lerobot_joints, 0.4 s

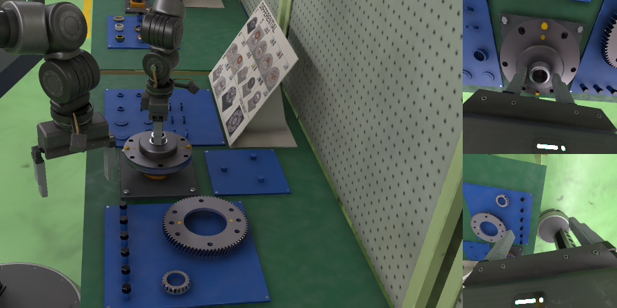R joints 138 49 -131 126 -72 23 -152, 422 -359 309, 1 0 -100, -75 -66 0, 110. L joints 103 15 -121 116 -60 0 20, 439 127 123, -1 0 -100, 21 -98 0, 52. Torso joints 782. Base. Camera 798 -1209 987, -10 83 -55, 98 18 9
{"right_j1.pos": 138.5, "right_j2.pos": 49.4, "right_j3.pos": -130.9, "right_j4.pos": 125.7, "right_j5.pos": -71.8, "right_j6.pos": 22.8, "right_j7.pos": -152.5, "right_grip.pos": 100, "left_j1.pos": 102.6, "left_j2.pos": 14.7, "left_j3.pos": -121.2, "left_j4.pos": 115.6, "left_j5.pos": -59.5, "left_j6.pos": 0.0, "left_j7.pos": 19.7, "left_grip.pos": 47, "t1.pos": 782.3, "forward.pos": 0.0, "left.pos": 0.0, "turn_left.pos": 0.0}

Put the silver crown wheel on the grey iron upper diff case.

{"right_j1.pos": 130.6, "right_j2.pos": 43.0, "right_j3.pos": -128.7, "right_j4.pos": 121.4, "right_j5.pos": -70.4, "right_j6.pos": 18.2, "right_j7.pos": -120.7, "right_grip.pos": 95, "left_j1.pos": 105.3, "left_j2.pos": 15.0, "left_j3.pos": -118.7, "left_j4.pos": 110.1, "left_j5.pos": -60.2, "left_j6.pos": 10.1, "left_j7.pos": 22.1, "left_grip.pos": 50, "t1.pos": 782.0, "forward.pos": 0.2, "left.pos": 0.0, "turn_left.pos": 0.0}
